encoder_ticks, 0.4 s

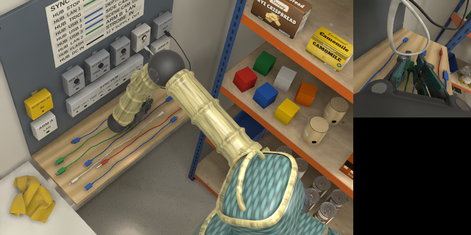R joints 105 8 5 89 82 67 -19, 779 -463 55, 13 -89 -45, -99 -15 1, 16. Torso joints 784. Base. Camera 41 466 1696, 30 -48 -82, -76 -65 11
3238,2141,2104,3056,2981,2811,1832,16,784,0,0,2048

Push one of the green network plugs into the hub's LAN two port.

3272,2107,2071,3141,2795,2747,1893,0,784,0,0,2048
